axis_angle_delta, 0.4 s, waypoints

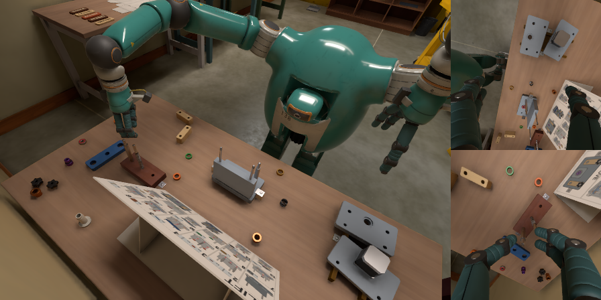R 558 -390 200, 0 1 -100, 78 63 1, 28, tips 0 -23 146, 12 22 147, -12 22 147. L 319 224 333, 1 0 -100, 98 22 1, 126, tips 0 75 145, 12 -74 147, -12 -74 147. Base. Camera 816 104 682, -56 -34 -75, -57 82 6

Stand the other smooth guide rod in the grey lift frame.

right position: 2.2 -4.0 -2.3; rotation: -0.01 0.00 -1.00 8.9; gripper: 2.8; thumb: 0.0 0.1 0.0; index: 0.0 -0.1 0.0; middle: 0.0 0.0 0.0
